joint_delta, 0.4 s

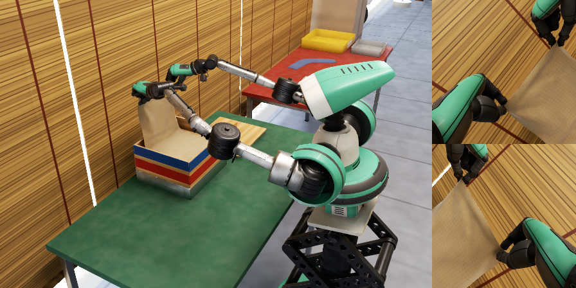R joints 106 14 -69 36 78 -42 -15, 814 -100 352, 51 7 -86, 72 50 47, 0, tips 14 36 125, 17 48 125, 7 45 63, -10 43 56, -22 42 51. L joints 114 14 -90 36 91 -38 -4, 813 90 358, 49 -8 -87, -77 42 -47, 0, tips 7 -45 123, 18 -46 124, 6 -45 63, -10 -43 56, -22 -42 51. Torso joints 213. Base. Camera -245 1289 1095, 44 -74 -51, -86 -51 -1

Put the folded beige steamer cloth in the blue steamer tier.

R473529479566467464570500t503515495i502489496m500500500r499499500l500500500 L485535480576468469569501t509491498i501510496m500500500r499500500l501501500 B500500500
